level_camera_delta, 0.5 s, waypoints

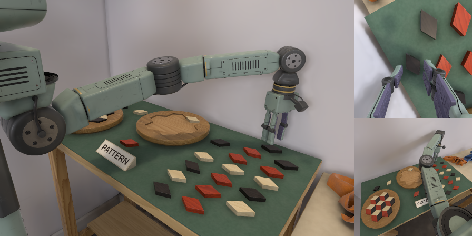R 326 354 723, 0 100 0, -90 0 -43, 42. Base. Camera 1270, 1 38 92, 100 -3 0

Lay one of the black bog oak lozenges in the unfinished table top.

R500529501500500500500 B500500500
